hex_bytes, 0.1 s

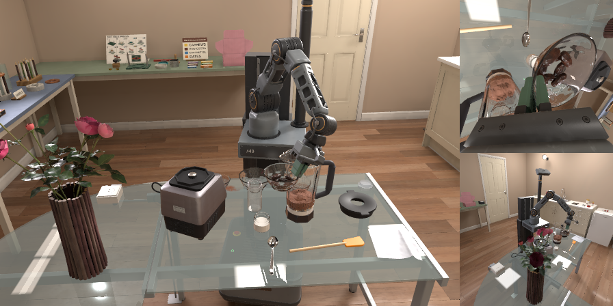R 220 642 1114, -44 89 -12, -85 -46 -24, 5. Base. Camera 927, -1 45 89, 100 3 0

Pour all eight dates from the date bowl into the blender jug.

7BE77972480A802829FED800800800
